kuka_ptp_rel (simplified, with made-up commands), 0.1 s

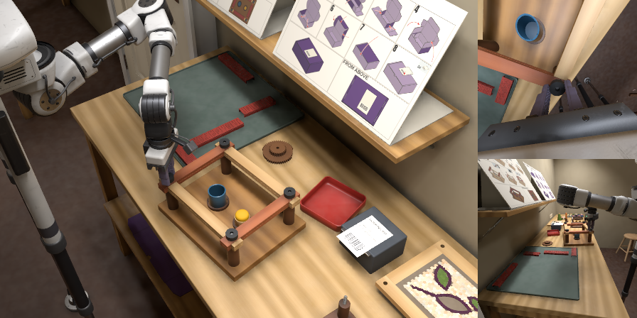R joints -10 102 87 134 79 84 -76, 426 -292 943, 0 -1 -100, -74 -68 1, 28. Torso joints 641. Base. Camera 49 -1279 2018, 37 61 -70, 83 -55 -4

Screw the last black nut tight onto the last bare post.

PTP_REL {A1 0.09, A2 -1.32, A3 -0.56, A4 -0.03, A5 0.54, A6 1.31, A7 11.78}
GRIP(15.8)
